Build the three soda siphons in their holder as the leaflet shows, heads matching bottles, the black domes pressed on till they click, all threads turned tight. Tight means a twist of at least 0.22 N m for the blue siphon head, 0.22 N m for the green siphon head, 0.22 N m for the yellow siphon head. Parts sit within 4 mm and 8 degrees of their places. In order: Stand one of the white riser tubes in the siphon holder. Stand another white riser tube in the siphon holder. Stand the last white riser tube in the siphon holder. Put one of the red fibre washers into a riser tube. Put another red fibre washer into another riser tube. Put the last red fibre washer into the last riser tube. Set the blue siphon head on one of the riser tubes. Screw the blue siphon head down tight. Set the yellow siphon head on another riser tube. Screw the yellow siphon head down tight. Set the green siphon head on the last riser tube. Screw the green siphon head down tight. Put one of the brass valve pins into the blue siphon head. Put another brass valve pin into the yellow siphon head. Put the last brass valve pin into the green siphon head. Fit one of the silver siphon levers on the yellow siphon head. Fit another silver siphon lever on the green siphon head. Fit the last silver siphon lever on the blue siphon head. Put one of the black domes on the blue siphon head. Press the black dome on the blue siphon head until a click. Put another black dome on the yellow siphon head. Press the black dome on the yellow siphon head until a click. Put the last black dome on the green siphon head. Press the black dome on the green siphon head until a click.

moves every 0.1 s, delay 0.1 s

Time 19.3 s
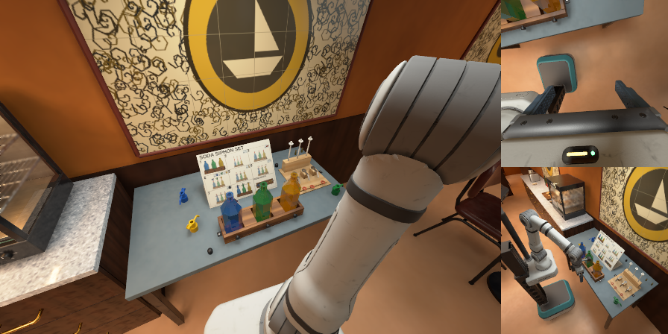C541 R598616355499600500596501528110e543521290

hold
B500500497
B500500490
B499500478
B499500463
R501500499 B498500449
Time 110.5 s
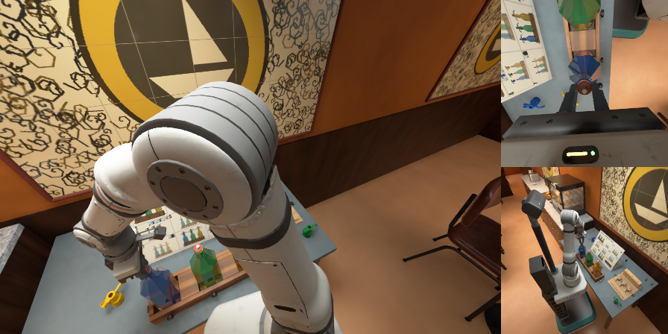C541 R426645301500600500543500410026e493525281

hold
hold
hold
hold
R500500500500500500515
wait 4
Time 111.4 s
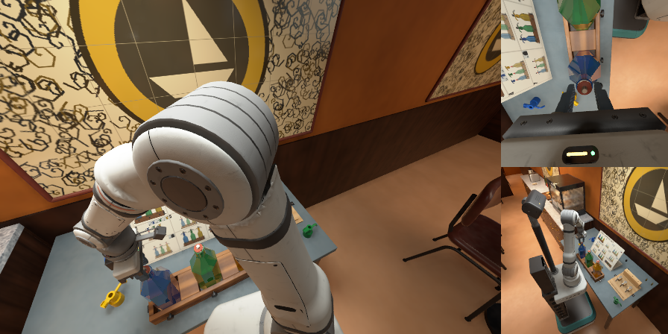C541 R426645301500600500543500410039e493525281

hold
R500499500
R500493500
R500487500500499500513
R497483502500495500500
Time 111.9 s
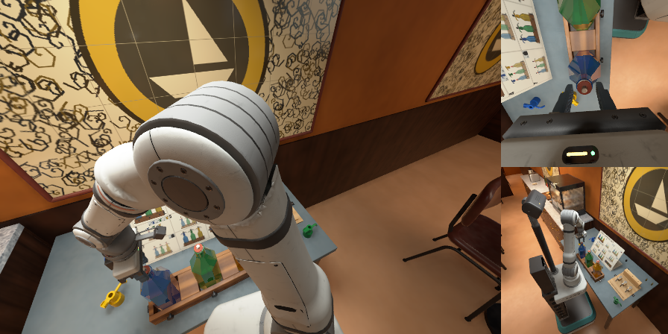C541 R426644301500600500543500410041e494525281

R492482505500488500500
R484483509500478501500
R479486512500469501500
R476489514499464501500
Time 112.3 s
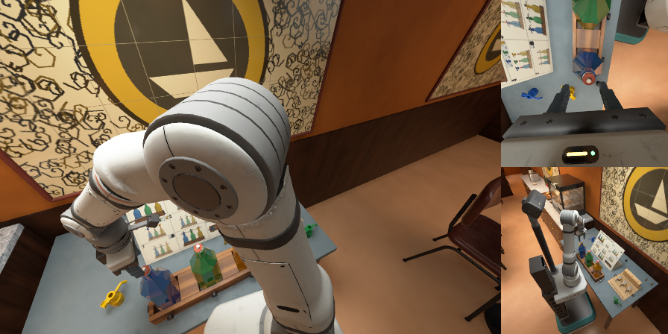C541 R422637303499600500558500419054e495524281

R474491514499462500500
R474496514500461500500
R474502514500460500500
R475509514499460500500
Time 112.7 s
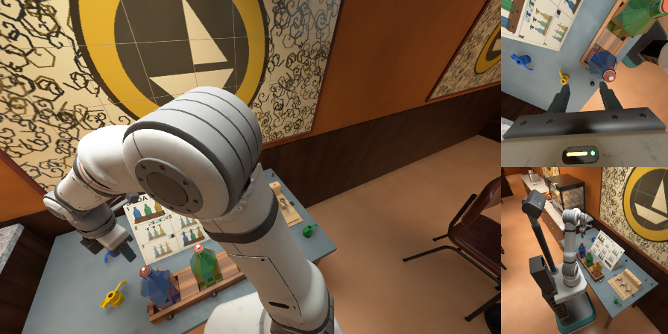C541 R411633308499600498592500461054e488527284

R476515514498460500500
R477518513499460500500
R477519513499460500500
R477520513499460500500
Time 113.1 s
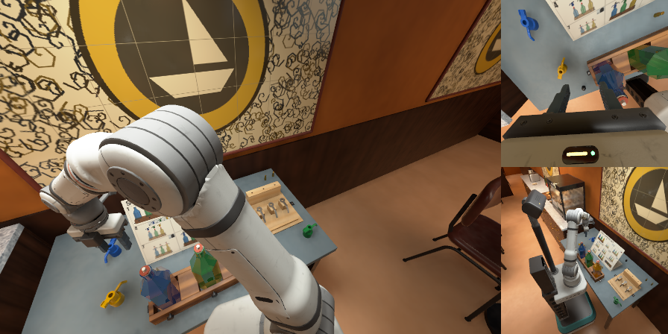C541 R401639314501600496598499518054e477534289

R477520513499461500500
R477520513499461499500
R477520513500460499500
R477520514500460499500
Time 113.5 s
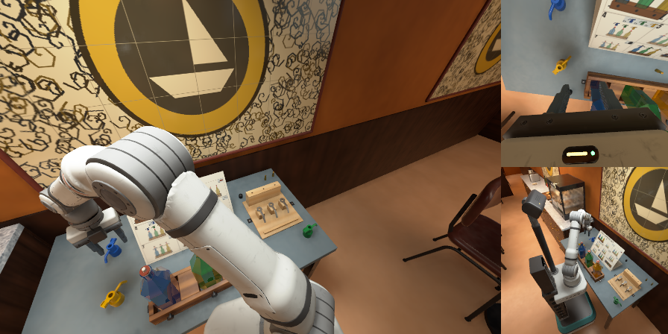C541 R391647320505600495572500569054e465543294

R477520514500460499500
R477520514500460499500
R477520514500460499500
R476520514500461499500
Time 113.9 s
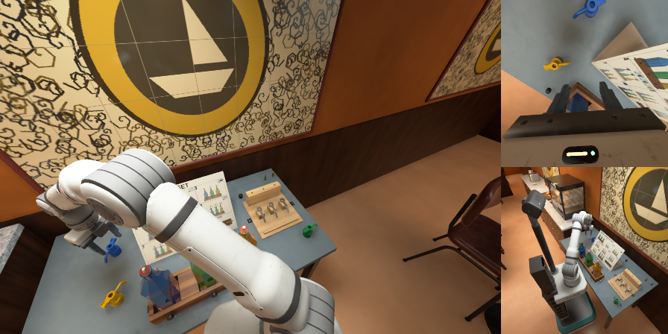C541 R381656326508600498522500598054e455555298

R476520514501461499500
R476520514501460499500
R477519514501460499500
R476520515501461499500
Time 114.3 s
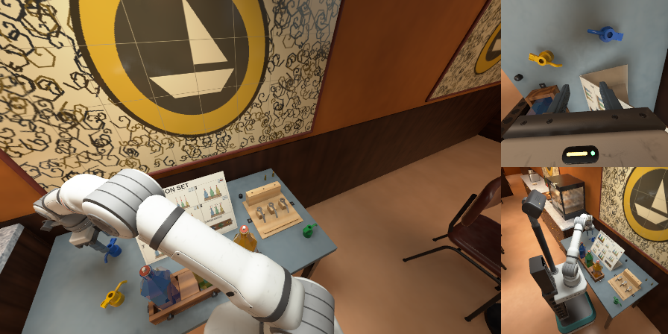C541 R371664332509599503465500594054e446568301

R476520515501461499500
R476520514502460499500
R476519514502460499500
R476520513501461500500
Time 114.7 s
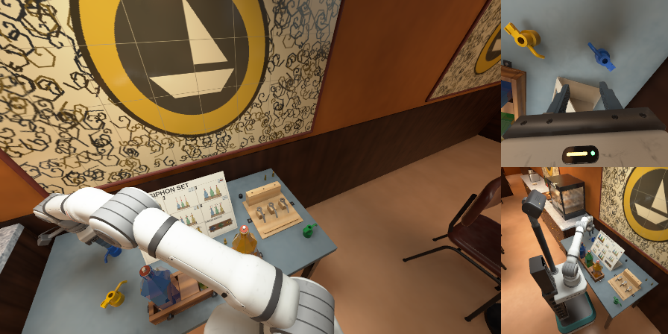C541 R361673338507599509419500559054e439582303

R477521513501463500500
R482521510502470500500
R487521507502479500500
R492520504501488501500
